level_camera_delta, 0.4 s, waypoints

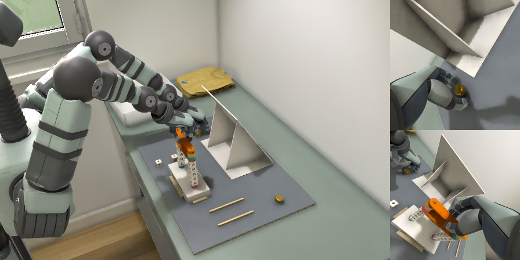R -82 680 907, 1 100 2, 93 -2 38, 17, tips 12 25 104, 20 54 105, 6 55 105, -8 36 47. L -48 844 1164, 0 100 1, -98 0 -18, 30, tips 12 -11 105, 13 -69 105, 5 -37 62, -8 -33 55. Base. Camera 1629, -4 58 81, 100 7 0

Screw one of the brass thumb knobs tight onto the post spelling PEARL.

R500505499500499500485t500505499i499497499m499497499r500500500 L500501500499501501473t502478496i502523496m500500497r500499498 B500500500
